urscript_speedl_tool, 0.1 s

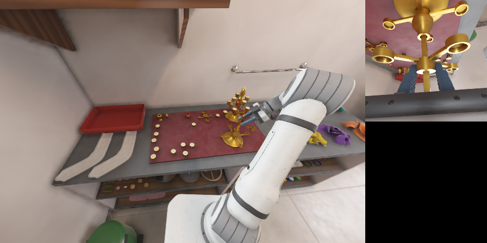R 349 503 510, -71 71 0, -1 0 -100, 33. Base. Camera 691, 0 70 71, 100 0 0

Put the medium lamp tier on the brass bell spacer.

speedl(in_tool([0.088, 0.001, 0.089, 0.00, 0.00, 0.00]), a=5)
rq_move(255)
set_base([0.000, 0.000, 0.00])
